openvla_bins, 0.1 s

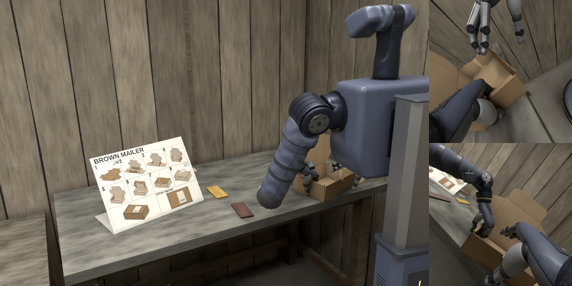R 541 147 1555, -37 72 58, -63 -66 41, 96, tips 15 -11 123, 21 100 126, 4 104 125, -12 105 122, -28 103 103. L 414 215 1611, 3 96 29, -86 17 -48, 3, tips 15 -39 124, 19 -58 126, 4 -56 125, -13 -54 121, -27 -53 109. Base. Camera 1522, -4 -95 -30

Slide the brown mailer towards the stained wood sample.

124 126 124 120 125 137 199 128 131 128 128 126 128 128 126 128 128 126 128 128 128 128 118 130 122 128 132 129 0 128 128 128 128 128 128 128 128 128 128 128 128 128 128 128 128 128 128
